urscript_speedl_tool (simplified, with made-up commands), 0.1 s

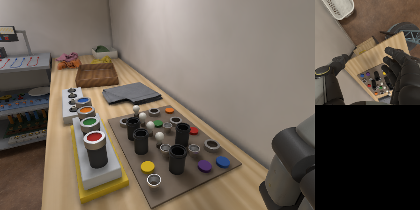R 152 124 38, 0 100 0, -99 0 11, 100, tips 0 -67 176, 30 56 178, 0 56 178, -30 56 178. Camera 1279, 1 46 89, 100 -2 0

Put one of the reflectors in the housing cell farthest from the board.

speedl(in_tool([0.000, 0.000, 0.000, 0.00, 0.00, 0.00]), a=5)
rq_move(119)
set_thumb([0.000, 0.026, 0.006])
set_index([0.000, -0.034, 0.000])
set_middle([0.000, -0.034, 0.000])
set_ring([0.000, -0.034, 0.000])
